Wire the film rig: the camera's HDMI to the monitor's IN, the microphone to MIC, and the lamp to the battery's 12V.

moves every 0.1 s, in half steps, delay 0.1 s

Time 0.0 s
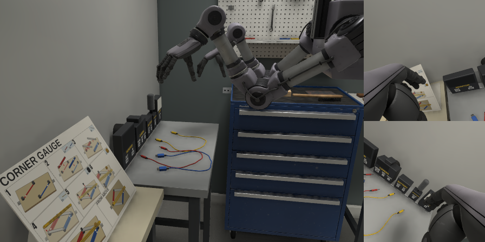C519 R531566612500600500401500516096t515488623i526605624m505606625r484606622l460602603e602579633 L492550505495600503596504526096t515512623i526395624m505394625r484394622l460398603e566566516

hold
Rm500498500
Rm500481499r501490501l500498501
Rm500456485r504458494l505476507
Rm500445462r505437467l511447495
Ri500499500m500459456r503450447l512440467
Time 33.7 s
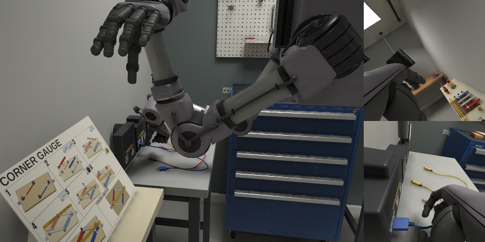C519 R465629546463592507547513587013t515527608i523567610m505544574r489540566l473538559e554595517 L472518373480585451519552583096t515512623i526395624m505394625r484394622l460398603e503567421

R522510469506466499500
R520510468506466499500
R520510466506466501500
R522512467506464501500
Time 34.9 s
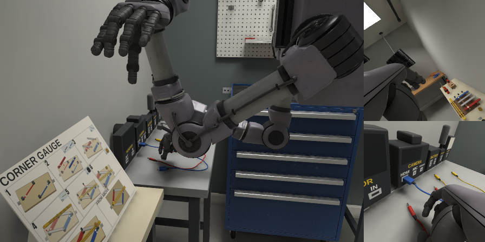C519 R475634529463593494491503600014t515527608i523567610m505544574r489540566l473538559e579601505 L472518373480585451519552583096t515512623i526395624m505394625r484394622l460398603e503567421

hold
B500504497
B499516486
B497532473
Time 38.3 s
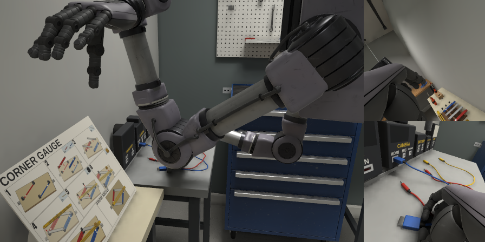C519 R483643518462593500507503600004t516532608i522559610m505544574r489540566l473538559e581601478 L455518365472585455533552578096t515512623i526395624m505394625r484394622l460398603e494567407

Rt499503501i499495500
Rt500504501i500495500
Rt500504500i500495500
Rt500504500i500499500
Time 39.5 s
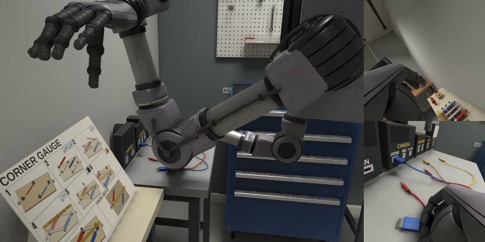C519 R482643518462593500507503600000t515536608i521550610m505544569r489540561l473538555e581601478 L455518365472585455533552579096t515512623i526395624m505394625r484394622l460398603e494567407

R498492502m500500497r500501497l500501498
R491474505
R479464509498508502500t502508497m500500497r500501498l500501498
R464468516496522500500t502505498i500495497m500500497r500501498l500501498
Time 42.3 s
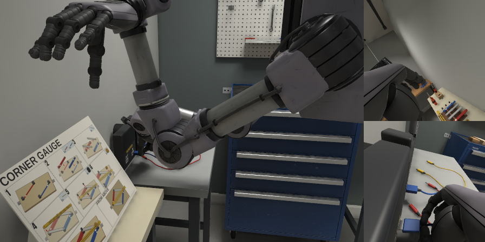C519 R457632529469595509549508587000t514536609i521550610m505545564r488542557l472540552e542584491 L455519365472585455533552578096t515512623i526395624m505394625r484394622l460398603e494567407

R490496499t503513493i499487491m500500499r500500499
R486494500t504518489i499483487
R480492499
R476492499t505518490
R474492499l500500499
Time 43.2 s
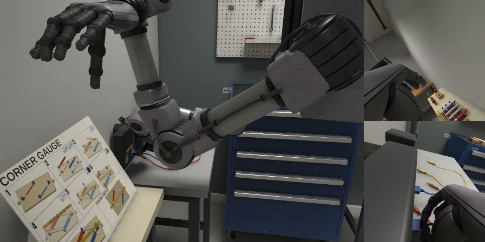C519 R456632529470595509550508586000t513538608i521551610m505545563r488542556l472540551e538581492 L456519365472585455534552578096t515512623i526395624m505394625r484394622l460398603e494567407

hold
hold
R488496500
R506500499
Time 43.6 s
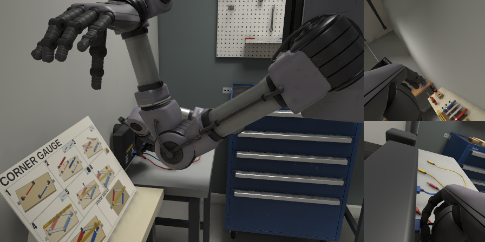C519 R456632529469595509550508586000t514538608i521551610m505545563r488542556l472540551e539582491 L456519365472585455534552578096t515512623i526395624m505394625r484394622l460398603e494567407

R508502499
hold
hold
hold
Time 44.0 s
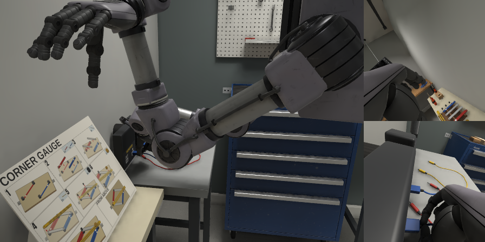C519 R456632529469595509549508587000t514538609i521550610m505545563r488542556l472540551e541584491 L455518365472585455533552579096t515512623i526395624m505394625r484394622l460398603e494567407

R502500500500500500500
hold
hold
hold
R502500500
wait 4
Rt503512493i499489491m500499503r500499502l500499502
Rt502502497i500501497m500500506r500499505l501497505
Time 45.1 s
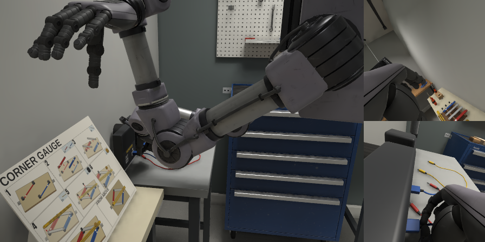C519 R456632529469595509549508587000t514538609i521550610m505545563r488542556l472540551e541583491 L455518365472585455533552578096t515512623i526395624m505394625r484394622l460398603e494567407

Rt502496500i501509500m500498508r500500507l500498505
Rt502495500i501510500m500499508r500500507l500499505
Rt502495500i501509501r500499505l500500505
Rt500497500i500503500m500501503
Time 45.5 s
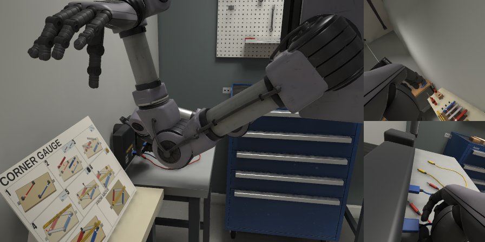C519 R456632529469595509549508587002t516534608i522559609m505543573r489542564l473538557e541584491 L455518365472585455533552578096t515512623i526395624m505394625r484394622l460398603e494567407

R498500500t500499500
R502498500t500498500i500501500
R514488502t500495500i500504500
R527480507500502500500
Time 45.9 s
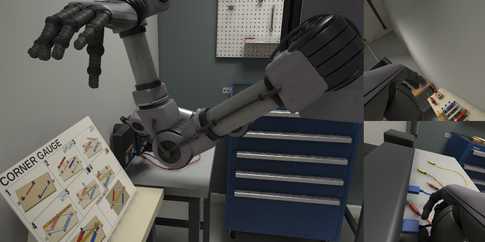C519 R457631530469595509549508587008t516530608i522562609m505544575r489541566l473538560e542585491 L455518365472585455533552579096t515512623i526395624m505394625r484394622l460398603e494567407

R535486523502512500500t500498500
R539496541502524500500
R536504551502530498500
R536510553504532499500
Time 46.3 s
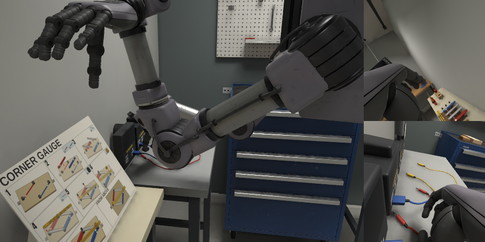C519 R465629537470594514562507578011t516528608i522565609m505544575r489541566l473538560e545586495 L455518365472585456533552579096t515512623i526395624m505394625r484394622l460398603e494567407

R537514555504534499500
R537514555504534500500
R537514555504534500500
R535514555504532499500
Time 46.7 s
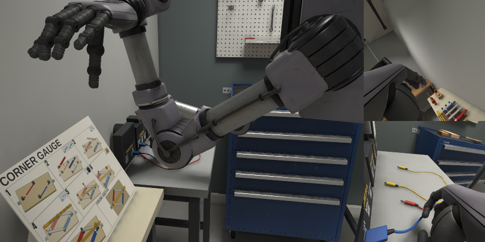C519 R473632548474594523578506563011t516528608i522565609m505544575r489541566l473538560e545585501 L455518365472585456533552579096t515512623i526395624m505394625r484394622l460398603e494567407

R534512553504532499500
R530510546504528500500
R524508537502522500500
R517508524500516500500
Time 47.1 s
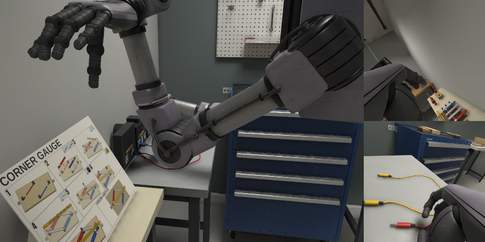C519 R480635560481593531590504543011t516528608i522565609m505544575r489541566l473538560e544581511 L455518365472585456533552579096t515512623i526395624m505394625r484394622l460398603e494567407

R508504513
hold
hold
hold
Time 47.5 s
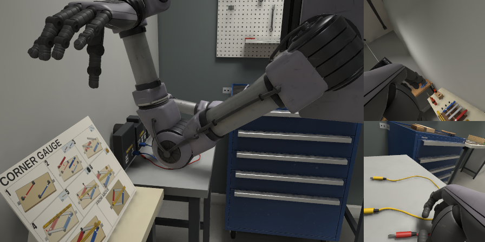C519 R482635562482593532592504539011t516528608i522565609m505544575r489541566l473538560e544580512 L455518365472585455533552579096t515512623i526395624m505394625r484394622l460398603e494567407

R496510503
R491520509
R491528509502500498500
R491530507
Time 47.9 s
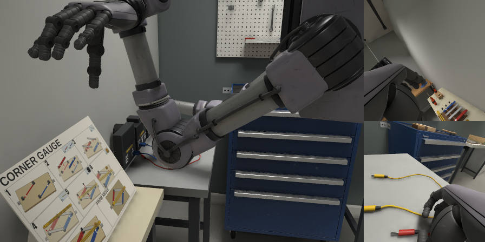C519 R480638563483593532592503540011t516528608i522565609m505544575r489541566l473538560e543579513 L455518365472585455533552578096t515512623i526395624m505394625r484394622l460398603e494567407

R496524501500500500500
R498516502
R500510500
hold
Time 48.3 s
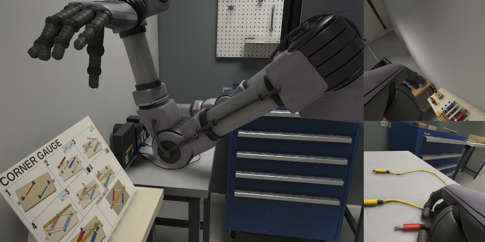C519 R480643564483593533592503540011t516528608i522565609m505544575r489540566l473538560e539575514 L455518365472585455533552578096t515512623i526395624m505394625r484394622l460398603e494567407

hold
R500500500
Rt500503500i500499500
R500502500t500506500i500495500
hold
R500502500i500495500
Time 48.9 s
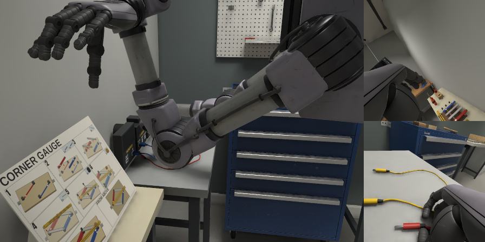C519 R479643564483593533592503540004t516533608i522561609m505544575r489540566l473538560e539575514 L455518365472585455533552579096t515512623i526395624m505394625r484394622l460398603e494567407

Ri500495500
Ri500495500
Rt500502501i500495500
Rt499503501i499495500
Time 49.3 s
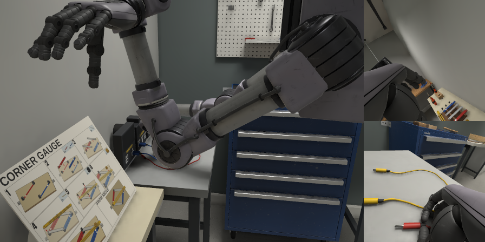C519 R479643564483593533592503540000t516534608i522555609m505544575r489541566l473538560e539575514 L455518365472585455533552579096t515512623i526395624m505394625r484394622l460398603e494567407

Rt499503501i499495500
Rt500499500i500499500
Rt500503499i500496498m500500499l500500499
Rt501507497i500493496m500500497r500500497l500500497
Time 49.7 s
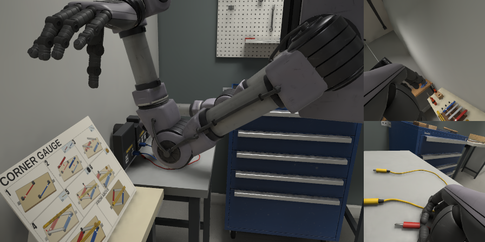C519 R479643564483593533592503540000t516535608i521552610m505544574r489541566l473538560e539575514 L455518365472585455533552579096t515512623i526395624m505394625r484394622l460398603e494567407

Rt501509497i500492495
Rt501509496m500500497r500500497l500500497
Rm500500497r500500497l500500498
Rm500500497l500500498
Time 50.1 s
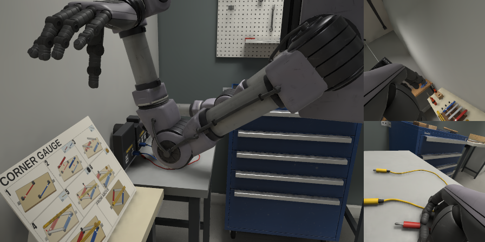C519 R479643564483593533592503540000t515536608i521551609m505544571r489541562l473538556e539575514 L455518365472585456533552579096t515512623i526395624m505394625r484394622l460398603e494567407

R502500500m500500497r500500497l500500498
R501488504m500500497r500501497l500500498
R501472510500498500500t501508497i499494497m500500497l500501498
R499466524500488500500t501505498i499496498m500500497r500501497l500501498
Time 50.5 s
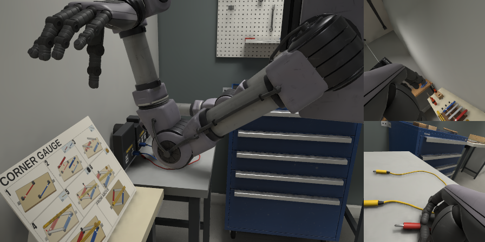C519 R479641564483593532592503540000t515536608i521551609m505544567r488541559l473538554e539575514 L455518365472585455533552578096t515512623i526395624m505394625r484394622l460398603e494567407

R497472536498478498500i500497499r500501498
R501480542498472498500m500501499r500501499l500501499
R498484546498468498500r500500501
R498488546496468498500i500496498l500501500
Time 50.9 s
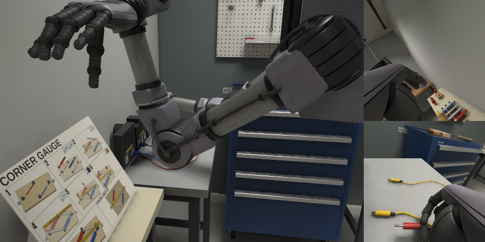C519 R479636572479594528583503555000t515536608i521551609m505544565r488542556l473539552e544578517 L455518365472585456533552579096t515512623i526395624m505394625r484394622l460398603e494567407

R496486546496468498500
R496486546498468500500
R499488540498470500500
R500492532498476500500
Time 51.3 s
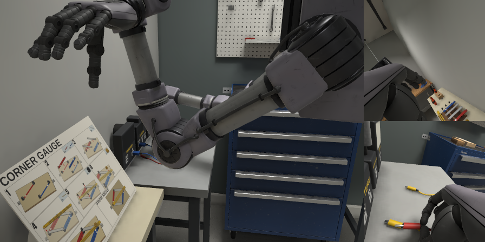C519 R478633582474595519566503575000t515536608i521551609m505545565r488542558l472540552e551578524 L455518365472585456533552579096t515512623i526395624m505394625r484394622l460398603e494567407

R497494522500484500500
R499498512500492500500
R500500502
hold
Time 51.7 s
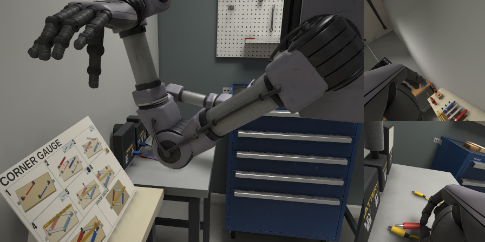C519 R478632585473595517560503580000t515536608i521551609m505545565r488542558l472540552e552578526 L455518365472585455533552579096t515512623i526395624m505394625r484394622l460398603e494567407

hold
B501496501
B503485502
B505469503
B507456505
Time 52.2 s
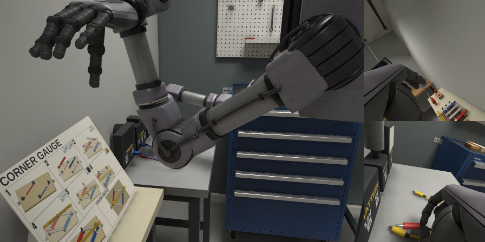C519 R478632588473595516560503580000t515536608i521551609m505545565r488542558l472540552e553578533 L456518368472585455533552578096t515512623i526395624m505394625r484394622l460398603e495567413

B509448506
B510446506
B509450506
B507460505
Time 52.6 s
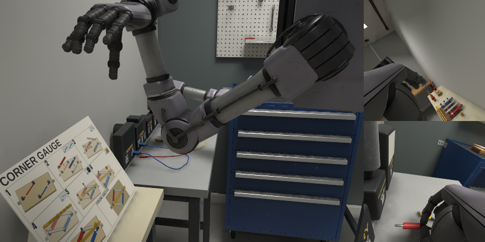C519 R479632610473595516558503581000t515536608i521551609m505545565r488542558l472540552e555578555 L460518389473585455532552579096t515512623i526395624m505394625r484394622l460398603e499567434

B504475503
B501491501
hold
hold
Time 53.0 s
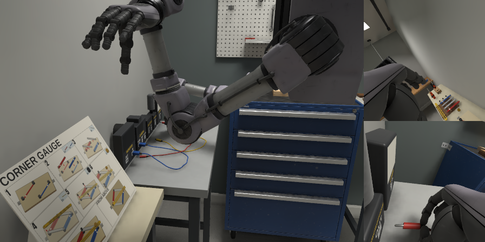C519 R479632618473595516558503582000t515536608i521551609m505545565r488542558l472540552e555578561 L463518397473585455531552579096t515512623i526395624m505394625r484394622l460398603e501567440

hold
hold
hold
hold
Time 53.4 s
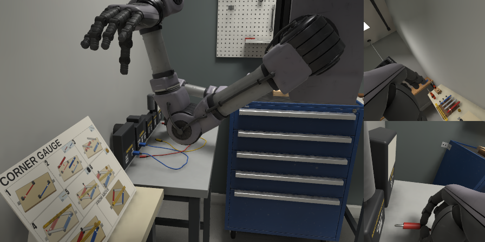C519 R479632618472595516558503582000t515536608i521551609m505545565r488542558l472540552e555578561 L462518397473585455531552579096t515512623i526395624m505394625r484394622l460398603e500567440

R490498503499496494500
R479496505498494488500
R475496505499494492500
R481498504
